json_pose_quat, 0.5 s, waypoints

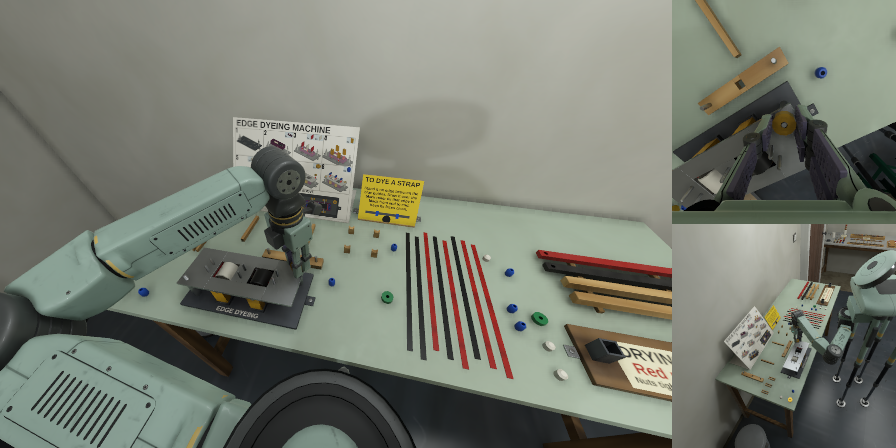R 584 31 97, 0 0 -100, -78 -62 0, 28. Base. Camera 237 -13 552, 71 -11 -70, -15 -99 0
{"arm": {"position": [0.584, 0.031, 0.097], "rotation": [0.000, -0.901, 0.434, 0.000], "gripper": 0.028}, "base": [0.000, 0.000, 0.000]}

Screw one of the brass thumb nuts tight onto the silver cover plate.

{"arm": {"position": [0.583, 0.031, 0.098], "rotation": [0.000, -0.540, 0.842, 0.000], "gripper": 0.000}}
